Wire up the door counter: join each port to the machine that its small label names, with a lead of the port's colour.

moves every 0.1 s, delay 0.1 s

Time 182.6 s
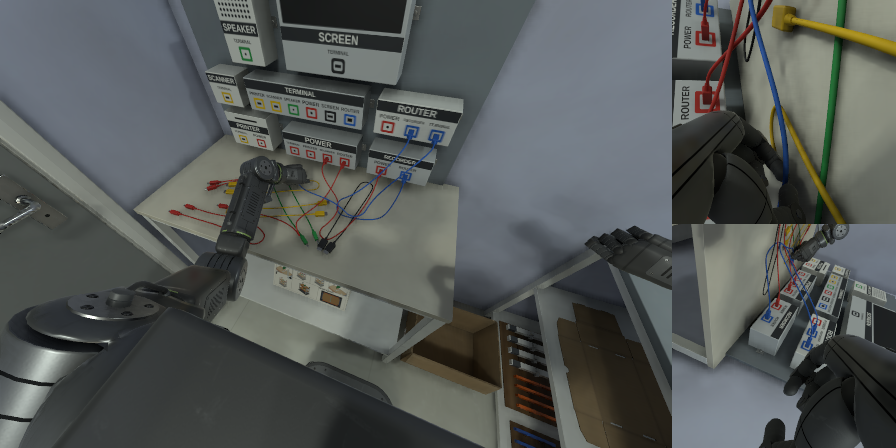C552 R624585305539542582410500543013t515522590i515557591m506536562r492534555l482533550e617581189 L467635401491577563401499487002t514472590i515450592m505464558r491466550l482466546e439611300 E521552

Lt500505500i500495500m500499503r500500502l500500503
Li500498500r500500502
hold
Lr500500502
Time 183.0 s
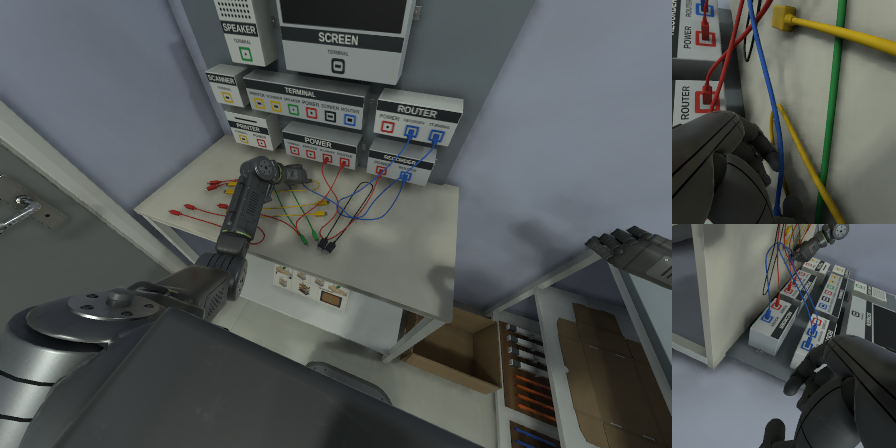C552 R624585305539542582410500543013t515522590i515557591m506536562r492534555l482533550e617581189 L467635401491577563401499487013t514479591i515443592m505463562r491466554l482467549e439611300 E521552

hold
L498495501500499500500
L497487505500497500500r500501501
L494483514500494500500
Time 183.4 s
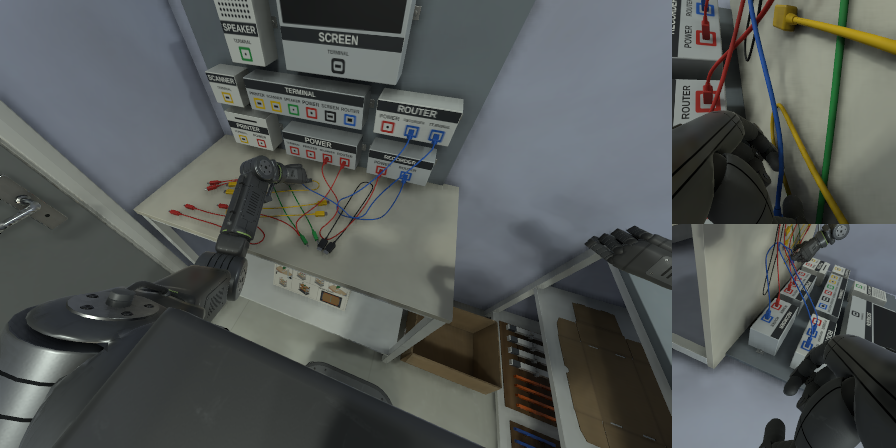C552 R624585305539542582410500543013t515522590i515557591m506536562r492534555l482533550e617581189 L467634401491577563401499486013t514479591i515442591m505463562r491466555l482467550e439611300 E521552

L491485524500490499500
L489490528500488500500
L490493526500489500500
L493495518501492500500
